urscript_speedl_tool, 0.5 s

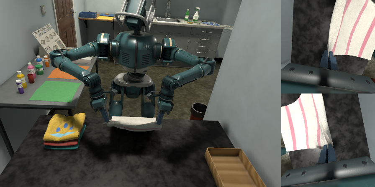R -123 596 715, 32 94 -14, 3 -16 -99, 4. L 138 597 719, -14 98 -17, -2 17 99, 4. Base. Camera 1540, 4 52 85, 100 -8 0

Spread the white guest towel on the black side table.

speedl(in_tool([-0.002, 0.043, 0.006, -0.03, 0.01, -0.01]), a=5) # right
rq_move(255) # right
speedl(in_tool([-0.001, -0.025, 0.004, 0.02, -0.01, 0.00]), a=5) # left
rq_move(255) # left
set_base([0.000, 0.000, 0.000])
